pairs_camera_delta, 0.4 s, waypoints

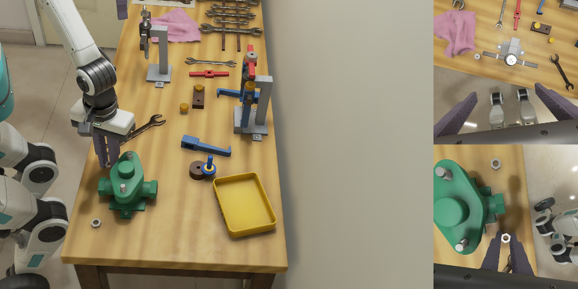R -254 44 1079, -7 68 73, -95 -28 16, 18. L -260 -372 1179, -7 68 73, 37 70 -62, 128. Base. Camera 863, 7 -68 -73

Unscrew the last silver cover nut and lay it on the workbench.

R: position x=-2 y=+9 z=+10 rotation rx=+0.0 ry=-0.2 rz=-0.7 grip=+11 | L: position x=+0 y=+0 z=+0 | base forward=+0 left=+0 turn_left=+0.0
